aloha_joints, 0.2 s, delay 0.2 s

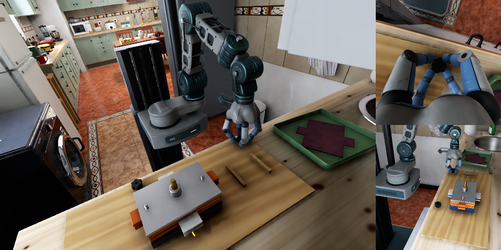R joints -86 83 8 116 0 56 -55, 400 186 32, 0 0 -100, 52 86 0, 33, tips 0 -26 158, 25 0 158, 0 27 159, -24 0 158. Torso joints 583. Base. Camera 798 -184 484, -76 31 -58, 45 89 -11
[-1.506, 1.440, 0.144, 2.020, 0.006, 0.981, -0.966, 0.21, 0.000, -0.026, 0.158, 0.025, 0.000, 0.158, 0.000, 0.027, 0.159, -0.024, 0.000, 0.158, 0.583, 0.000, 0.000, 0.000]

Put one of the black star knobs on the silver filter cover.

[-1.483, 1.416, 0.073, 1.966, 0.008, 1.105, -1.015, 0.10, 0.000, -0.006, 0.148, -0.004, 0.000, 0.142, 0.000, -0.003, 0.142, 0.004, 0.000, 0.143, 0.583, 0.000, 0.000, 0.000]
